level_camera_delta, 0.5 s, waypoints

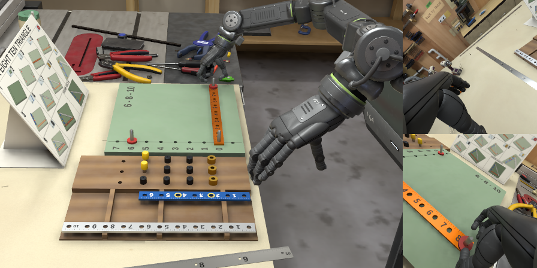R 65 777 1523, 18 96 -22, -97 13 -20, 23, tips 13 15 90, 14 64 92, 5 37 61, -8 34 54, -18 34 47. L 137 435 594, 0 100 0, 98 0 18, 81, tips 13 10 103, 18 -89 104, 3 -90 105, -11 -90 102, -24 -88 86. Base. Camera 829, 2 54 84, 100 -3 0

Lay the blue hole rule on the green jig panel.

R500467500500500500501t500499500i500500500m500500501r500500502l500499501 L500500500500500500500 B500500500
